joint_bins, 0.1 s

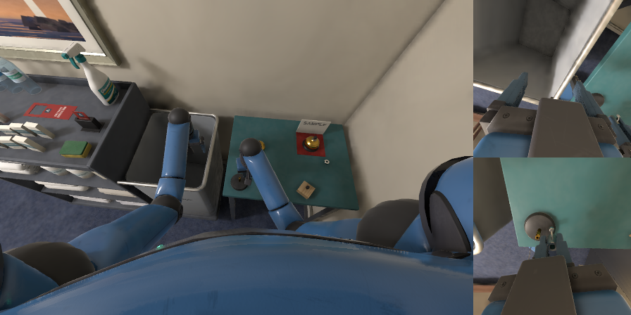R joints -20 2 104 0 -106 20, 422 -95 892, 0 -1 -100, 0 -100 1, 19. L joints -9 21 85 0 -106 9, 554 144 928, 0 0 -100, 0 -100 0, 94. Torso joints 761. Base. Camera 95 -8 1668, 47 -5 -88, -12 -99 0

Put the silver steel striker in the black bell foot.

123 131 125 128 128 133 1 128 128 128 128 128 128 255 128 128 128 128
